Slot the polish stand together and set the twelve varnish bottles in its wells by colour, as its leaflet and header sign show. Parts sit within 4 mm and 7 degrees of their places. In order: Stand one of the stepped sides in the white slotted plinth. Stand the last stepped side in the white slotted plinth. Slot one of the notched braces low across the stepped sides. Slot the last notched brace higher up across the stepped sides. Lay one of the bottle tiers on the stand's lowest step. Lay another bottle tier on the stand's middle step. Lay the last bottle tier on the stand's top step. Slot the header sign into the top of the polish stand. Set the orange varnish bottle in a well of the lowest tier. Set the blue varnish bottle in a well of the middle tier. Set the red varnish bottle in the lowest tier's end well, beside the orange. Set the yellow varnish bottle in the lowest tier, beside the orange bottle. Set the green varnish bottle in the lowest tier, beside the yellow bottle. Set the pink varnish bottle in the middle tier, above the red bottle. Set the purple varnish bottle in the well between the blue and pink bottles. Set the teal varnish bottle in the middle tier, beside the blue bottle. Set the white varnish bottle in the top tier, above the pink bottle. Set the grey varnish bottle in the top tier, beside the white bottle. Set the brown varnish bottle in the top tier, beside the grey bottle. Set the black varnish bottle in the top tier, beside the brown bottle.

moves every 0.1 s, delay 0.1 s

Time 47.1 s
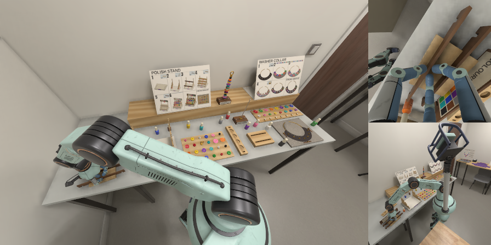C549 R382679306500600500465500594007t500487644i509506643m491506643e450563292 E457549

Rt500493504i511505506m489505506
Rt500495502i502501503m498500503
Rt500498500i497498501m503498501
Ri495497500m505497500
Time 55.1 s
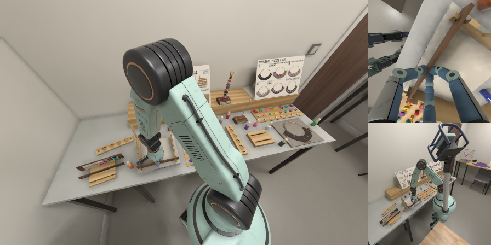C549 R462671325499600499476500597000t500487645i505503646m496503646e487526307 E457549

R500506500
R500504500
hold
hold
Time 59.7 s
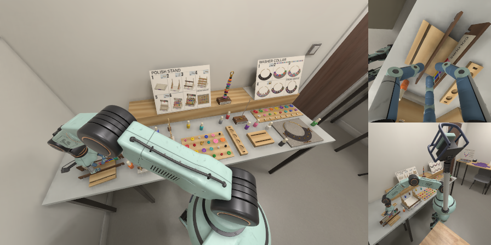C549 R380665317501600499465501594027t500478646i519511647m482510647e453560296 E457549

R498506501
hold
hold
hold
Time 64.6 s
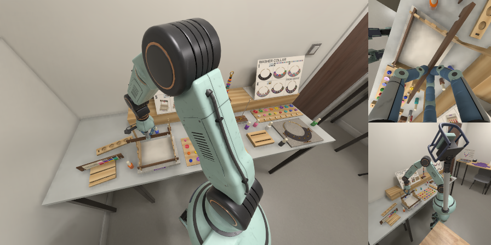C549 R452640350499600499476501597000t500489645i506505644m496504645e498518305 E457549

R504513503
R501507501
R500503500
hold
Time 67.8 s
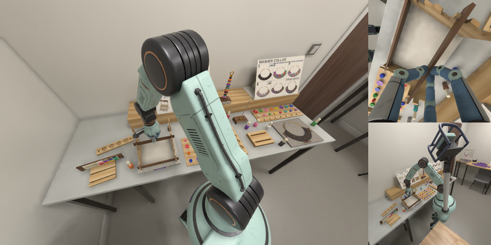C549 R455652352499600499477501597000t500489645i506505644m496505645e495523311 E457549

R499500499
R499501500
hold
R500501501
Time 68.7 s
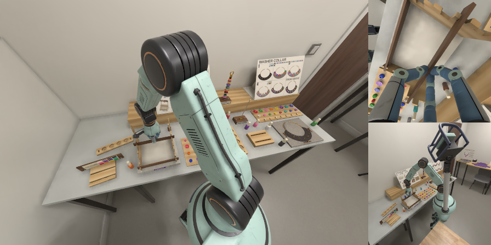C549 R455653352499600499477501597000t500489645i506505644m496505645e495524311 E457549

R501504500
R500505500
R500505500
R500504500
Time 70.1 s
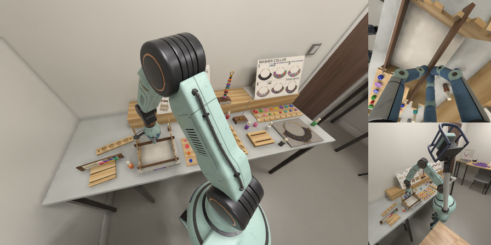C549 R455655352499600499477501597000t500489645i506505644m496505645e494525312 E457549

Rt500503499i496498498m504497498
Rt500498500i502501500m498501500
Rt500497500i504502500m496502500
Rt500497499
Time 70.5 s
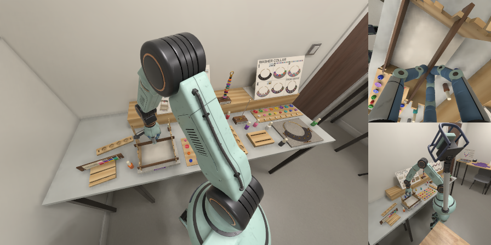C549 R455655352499600499477501597005t500486646i508506645m494506646e494525312 E457549

hold
hold
Rt500501500i501500500m498501500
Rt500500501i502501501m495502501
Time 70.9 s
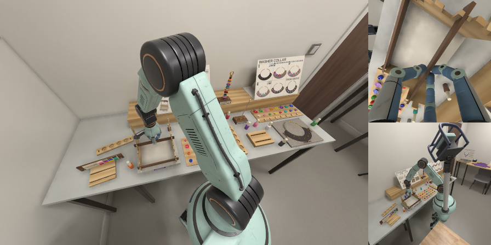C549 R456655352499600498477501597010t500484645i510507645m492507646e494525312 E457549

Ri503501502m495501501
Rt500499501i503501502m496501501
hold
Ri502501500
Rt500498501i503501501m497501501
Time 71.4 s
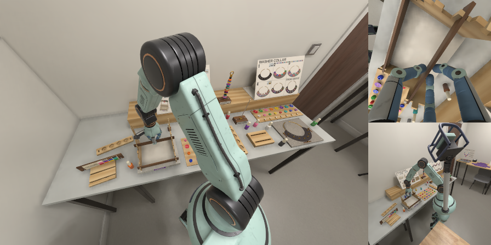C549 R455655352499600499477501597016t500484646i513508647m487509647e494525312 E457549

Rt500485504i514507504m486507504
Rt500465506i533519506m467518506
Rt500451502i547527501m453527501
Rt500455496i543525495m457525495
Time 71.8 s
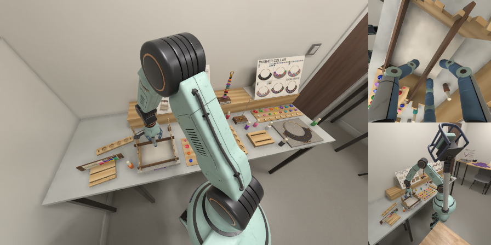C549 R455655352499600499477501597067t500458652i536521653m464521653e494525312 E457549

Rt500471494
Rt500483496
Rt500492498
hold
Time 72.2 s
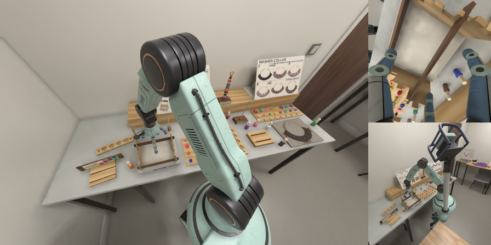C549 R455655352499600499477501597142t500418647i570540647m430541647e494525312 E457549

Rt500501500
R500498500
R500495500t500503500i497499500m502499500
R500491500t500512500i489494500m510494500
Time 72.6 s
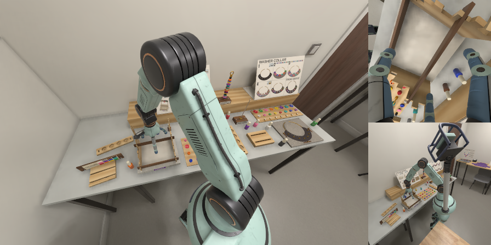C549 R455655352499600499477501597142t500418647i571541646m429541647e494525312 E457549

R500487500t500512500i489494500m510494500
R499485498t500510500i490494500m509495500
R496486495t500507500i490494500m509495500
R492489490500499500500t500505500i490494500m510494500
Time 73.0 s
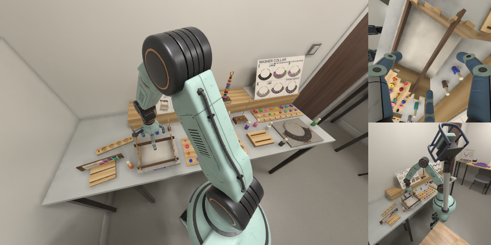C549 R455649352499600499477501597119t500432647i558533647m441534647e496522310 E457549

R488490487t500505500i490494500m509494500
R484491483500498500500t500506500i490494500m509494500
R480492480501498500500t500508500i490494500m510495500
R476493478501497500500t500508500i490494498m510495500
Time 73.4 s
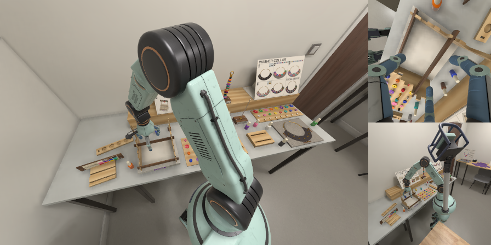C549 R449645345499600499475501597095t500439647i545526647m453527647e496520305 E457549

R473495479500497500500t500509499i490494493m510494496
R471496481500497501500t500509499i490494489m510494491
R470497483501497501500t500509500i489494489m511494488
R469499486501497500500t500512495i490494493m510494490
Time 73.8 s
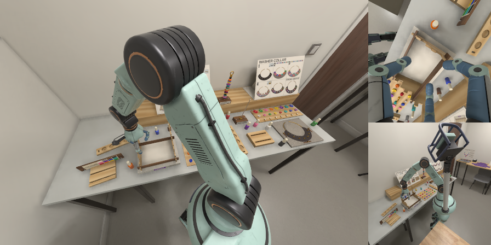C549 R437643337499600501470499596066t500451646i531518638m467519641e492520301 E457549

R467500489501496500500t500512491i492495496m510494494
R466501493501496501500t500512488i497499499m505497498
R466503497501496501500t500511491i497499499m504498499
R467505502501497501500t500509495i498499500
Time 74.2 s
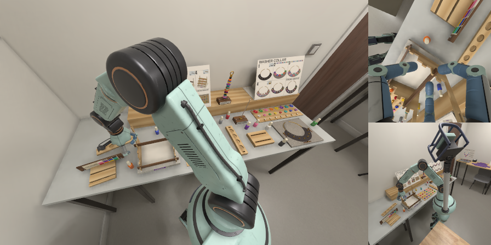C549 R423643333498600502465497594041t500467636i523513633m477513633e485524299 E457549

R467506506501497501500t500506498m502499500
R468508510501496501500t500499502i498499499m502499499
R470510513501496501500t500499501i491495495m510494495
R471512516501496501500t500500499i501500500m501500500
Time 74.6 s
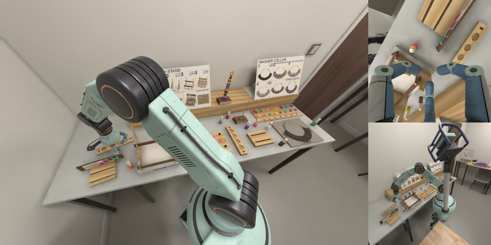C549 R409646336498600503460496592034t500472634i520512632m479512632e476532301 E457549

R473513517501497501500t500504498i503501501m498501501
R475515518501497501500
R477517519501497501500t500502500i502501501
R478519519502497501500
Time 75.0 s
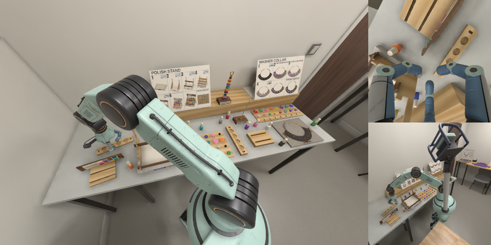C549 R397652343497600504456495590032t500475632i521512632m480512632e467544306 E457549

R480520519502497500500
R481521519
R482523518501498501500
R484523516
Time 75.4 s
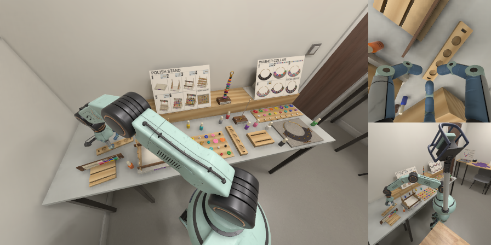C549 R389661351498600505453494588032t500475632i521512632m479512632e460558310 E457549

R486523513
R489521510
R491518508
R494515506
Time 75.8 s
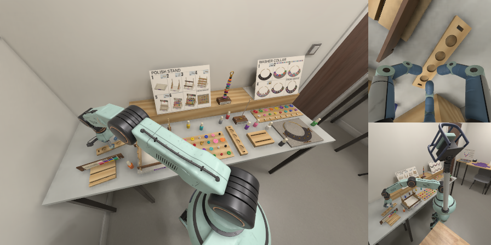C549 R383671357497600506452494587032t500475632i521512632m479512632e456573314 E457549

R496512503
R498510501
R499508500
R500505500
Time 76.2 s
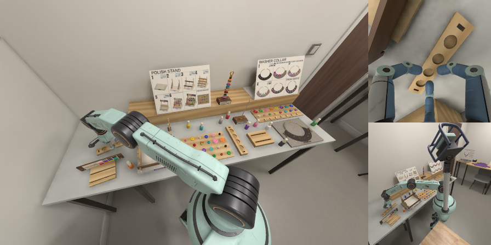C549 R382676358497600506452493587032t500475632i521512632m479512632e455581314 E457549

R500502500
hold
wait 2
R501510500
R501520500500501500500
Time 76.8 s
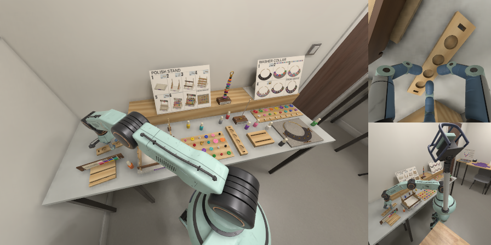C549 R382676358497600506452493587032t500475632i521512632m479512632e455581315 E457549

R501523500
R500520500500501500500
R500512500
R500504500
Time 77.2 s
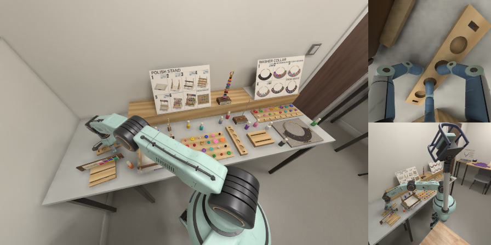C549 R382685358497600506453493588032t500475632i521512632m479512632e454588315 E457549

hold
Rt500505500i496498500m504498500
R500500500
Rt500505500i496498500
Rt500503500i496498500m504498500
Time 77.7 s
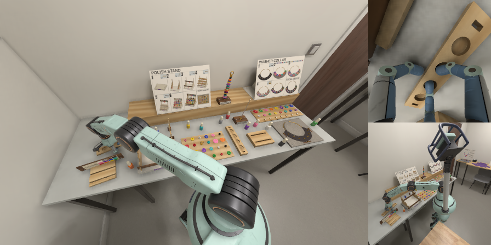C549 R382686358497600506453493588026t500479633i519511632m482511632e454588315 E457549

Rt500503500i496498500m504498500
Rt500503500i496498500m504498500
Rt500504500i501500500m499500500
Rt500502498i494497497m505497497
Rt500509493i485492489m515492489
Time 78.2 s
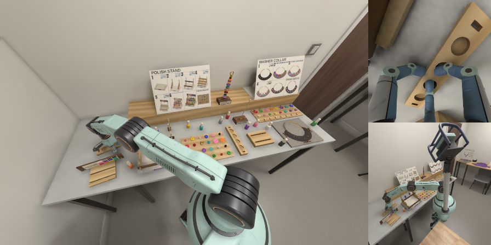C549 R382686358497600506453493588019t500483633i516509633m484509633e454588315 E457549

Rt500514489i477488481m522488481
Rt500516488i475487478m524487478
Rt500515489i475488478m525488479
hold
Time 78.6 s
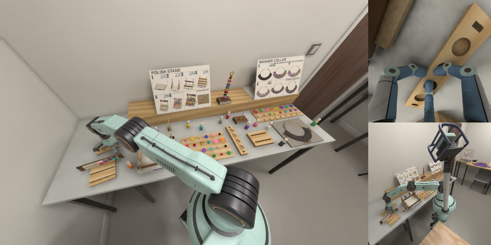C549 R382686358497600506453493588017t500485631i516507632m484507632e454588315 E457549

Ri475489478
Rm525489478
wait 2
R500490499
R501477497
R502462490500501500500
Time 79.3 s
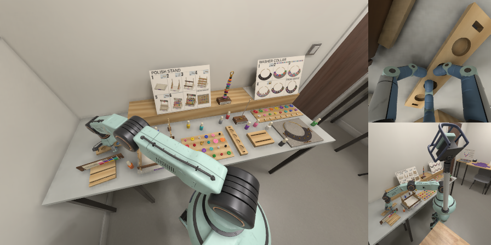C549 R382683358497600506453493588017t500485631i516507633m485507632e454587315 E457549

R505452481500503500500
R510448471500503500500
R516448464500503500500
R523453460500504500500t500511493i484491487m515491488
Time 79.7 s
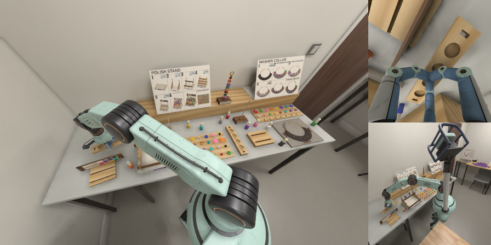C549 R385663348496600507456492589000t500492627i506503626m494504626e457565310 E457549

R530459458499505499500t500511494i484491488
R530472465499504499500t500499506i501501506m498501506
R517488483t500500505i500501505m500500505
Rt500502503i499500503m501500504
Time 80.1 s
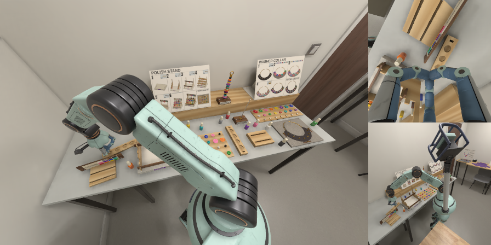C549 R396648333496600507461492592000t500491631i506503631m494503630e467541301 E457549

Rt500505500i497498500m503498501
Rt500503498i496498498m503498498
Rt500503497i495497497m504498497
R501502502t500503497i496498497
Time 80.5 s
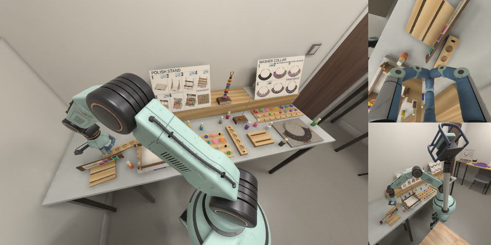C549 R397648333497600507461493592000t500492634i507504634m493504634e468540300 E457549

R503508508t500497498i501501498m498501498
R506517516500499500500t500489499i510506499m490506499
R509528526499495499500t500484501i514508500m486508500
R512535535497492498500t500488501m488507501
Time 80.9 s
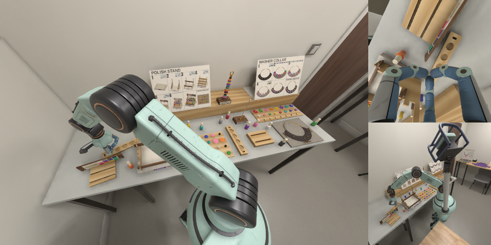C549 R398653338497600506460493591012t500485632i512507632m489507632e467541302 E457549

R513539540496491498500t500494500
R513538539497492499500
R510531530
R507523521
